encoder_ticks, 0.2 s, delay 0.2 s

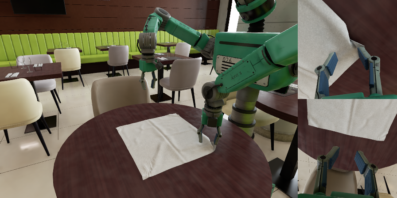R joints 124 27 55 98 -62 -70 -33, 513 -175 942, 0 0 -100, 100 1 0, 36. L joints 116 20 46 120 -83 -49 -42, 389 137 784, 0 0 -100, -76 65 0, 46. Torso joints 238. Base. Camera 857 576 1219, -39 -84 -38, -91 42 -1
3454,2353,2678,3165,1346,1250,1672,36,3366,2276,2566,3416,1100,1496,1567,46,238,0,0,2048

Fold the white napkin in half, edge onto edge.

3454,2353,2678,3164,1346,1250,1672,35,3356,2276,2544,3431,1064,1516,1594,46,238,0,0,2048
